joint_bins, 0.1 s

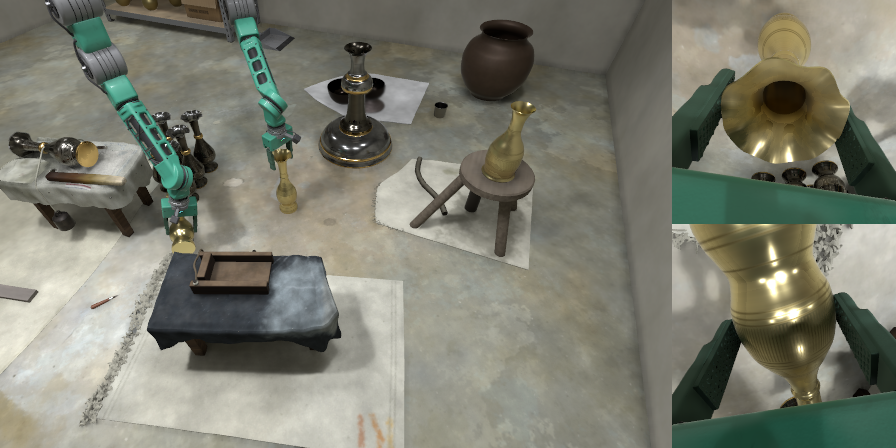R joints -8 1 -14 54 148 58 -158, 210 -259 137, -7 -23 -97, -29 -93 24, 82. L joints -15 -29 16 76 159 75 7, 232 173 252, 0 0 -100, 22 -98 0, 81. Torso joints 22. Base. Camera 1280 -354 1168, -54 40 -74, 61 79 -1

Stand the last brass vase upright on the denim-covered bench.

126 126 128 131 128 128 132 178 128 127 129 129 128 129 128 175 128 128 128 128
